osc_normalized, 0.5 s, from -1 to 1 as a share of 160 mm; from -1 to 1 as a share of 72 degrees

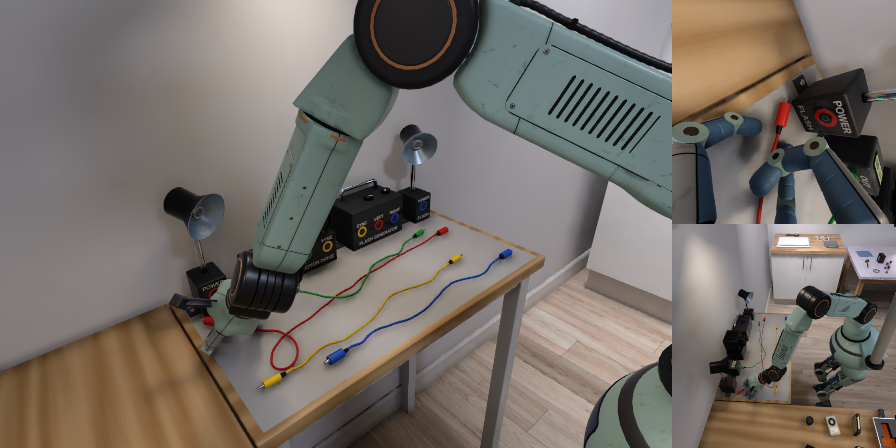R 570 329 17, 73 5 -69, 40 -84 36, 36, tips 0 -34 135, -18 -11 95, -17 15 146. Base. Camera -32 488 494, 73 -51 -46, -60 -80 -6

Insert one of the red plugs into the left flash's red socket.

[-0.059, -0.002, 0.211, 0.001, -0.002, 0.046, 0.44, 0.000, -0.012, -0.009, 0.000, 0.000, 0.000, 0.114, -0.047, -0.017, 0.000, 0.000, 0.000]
